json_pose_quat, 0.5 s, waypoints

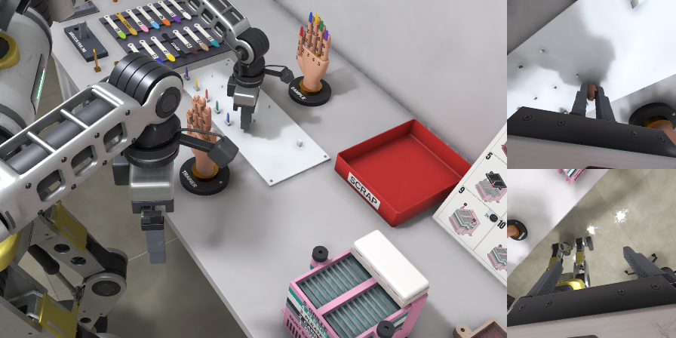R 296 -274 1157, 0 0 -100, 0 -100 0, 110. L 478 269 833, 0 0 -100, -26 -97 0, 15. Base. Camera 334 -767 1758, 11 68 -72, 99 -10 6
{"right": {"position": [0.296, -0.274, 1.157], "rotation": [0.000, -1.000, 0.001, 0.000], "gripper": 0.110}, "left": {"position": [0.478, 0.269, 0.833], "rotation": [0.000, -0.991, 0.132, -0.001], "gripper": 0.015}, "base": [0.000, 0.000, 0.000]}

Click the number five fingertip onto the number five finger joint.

{"left": {"position": [0.427, 0.170, 0.980], "rotation": [0.000, -0.929, 0.371, -0.002], "gripper": 0.000}}
